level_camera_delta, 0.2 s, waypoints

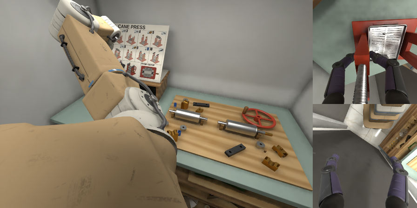R 350 181 -248, 0 100 0, -17 0 99, 126, tips 0 -74 146, 0 74 147. L -226 375 612, 0 100 0, 68 0 -73, 17, tips 0 16 145, 0 -17 146. Base. Head 80 36. Camera 479, 0 59 81, 100 0 0

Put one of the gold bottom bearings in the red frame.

R500500500 L500511499500500500485t500485494i500522491 B500500500
